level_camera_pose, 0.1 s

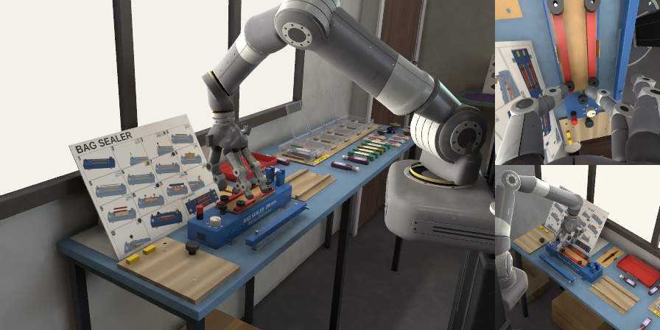R -37 487 1188, 10 99 -10, 72 -14 -68, 30, tips 0 -29 175, 30 102 173, 0 25 178, -30 103 172. Base. Camera 595, 1 34 94, 100 -3 0
R491622547510599490572486432030t500500500i500500500m500500500r500500500 B500500500

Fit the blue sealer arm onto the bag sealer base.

R502620542508600494576490436034t500499500i500518487m500503500r500519487
